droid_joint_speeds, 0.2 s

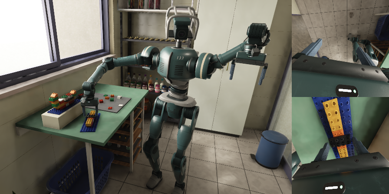R joints 74 57 -93 76 -95 72 -19, 500 -399 60, -1 0 -100, 63 -78 0, 73. L joints 10 128 -1 93 128 -97 2, 332 479 451, 0 0 -100, 0 -100 0, 110. Torso joints 463. Base. Camera 1275 559 679, -78 -51 -37, -56 83 4

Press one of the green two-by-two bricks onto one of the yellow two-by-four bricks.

[0.08, 0.18, 0.03, 0.23, 0.00, 0.10, 0.04, 0.34, 0.02, 0.00, -0.01, 0.01, 0.00, 0.00, 0.00, 0.00, 0.001, 0.000, 0.000, 0.00]
